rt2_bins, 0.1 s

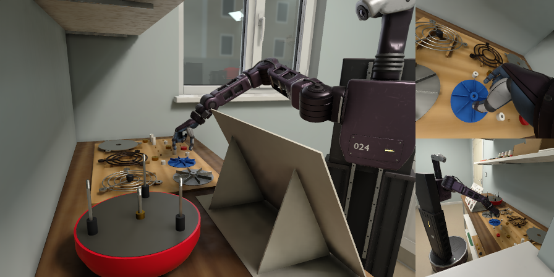R 90 -629 72, 19 9 -98, 43 -91 0, 31, tips 13 9 105, 12 69 105, 5 37 62, -9 34 56, -18 33 50. Base. Camera 924 -52 375, -84 -47 -25, -49 87 2

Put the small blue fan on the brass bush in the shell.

0 128 128 128 128 128 128 156 128 128 128 128 128 128 128 128 128 128 128 128 128 128 128 128 128 128
